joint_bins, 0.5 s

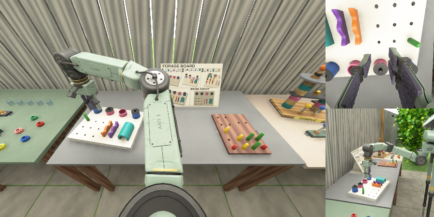R joints 2 108 -88 76 -73 96 -91, 692 363 154, 1 0 -100, 24 97 0, 33. Torso joints 617. Base. Head 0 42. Camera 239 0 553, 74 0 -67, 0 -100 0

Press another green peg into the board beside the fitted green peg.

203 132 143 199 138 119 143 71 128 128 128 128 128 128
